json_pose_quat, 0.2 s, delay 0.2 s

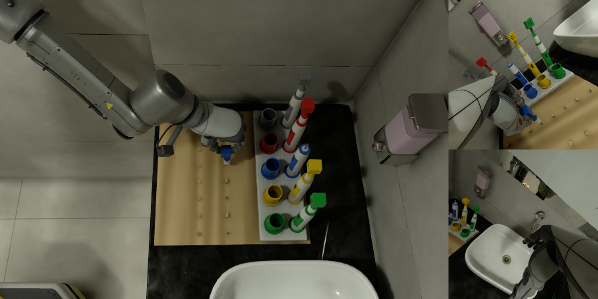R 618 61 389, 0 0 -100, 100 0 0, 104, tips 9 -10 133, 25 112 135, 7 113 135, -11 113 131. L 664 484 106, 8 0 -100, -100 -1 -8, 6, tips 16 -35 134, 17 -66 135, 7 -48 68, -11 -47 60. Camera 622 135 926, 4 39 -92, 100 0 5
{"right": {"position": [0.618, 0.061, 0.389], "rotation": [0.000, 0.707, 0.707, -0.001], "gripper": 0.104, "thumb": [0.009, -0.010, 0.133], "index": [0.025, 0.112, 0.135], "middle": [0.007, 0.113, 0.135], "ring": [-0.011, 0.113, 0.131]}, "left": {"position": [0.664, 0.484, 0.106], "rotation": [0.029, -0.712, 0.702, -0.028], "gripper": 0.006, "thumb": [0.016, -0.035, 0.134], "index": [0.017, -0.066, 0.135], "middle": [0.007, -0.048, 0.068], "ring": [-0.011, -0.047, 0.060]}}

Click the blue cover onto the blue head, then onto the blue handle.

{"right": {"position": [0.619, 0.061, 0.388]}, "left": {"position": [0.665, 0.485, 0.110], "rotation": [0.028, -0.712, 0.701, -0.028], "gripper": 0.000, "thumb": [0.021, -0.072, 0.117], "index": [0.024, -0.032, 0.117]}}
